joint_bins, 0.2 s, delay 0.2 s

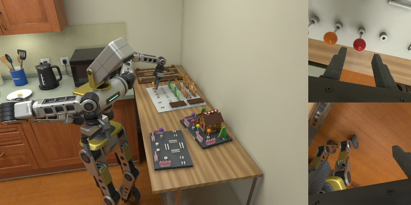R joints 8 121 17 122 -50 93 -144, 288 -319 302, 0 0 -100, 0 -100 0, 110. L joints 69 131 -92 87 -75 88 -2, 23 639 107, -18 -17 -97, 70 -71 0, 45. Torso joints 470. Base. Camera 851 -803 914, -44 74 -51, 87 49 -3

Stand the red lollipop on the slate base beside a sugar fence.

128 128 128 128 128 128 128 255 131 125 118 126 127 119 128 105 128 128 128 128
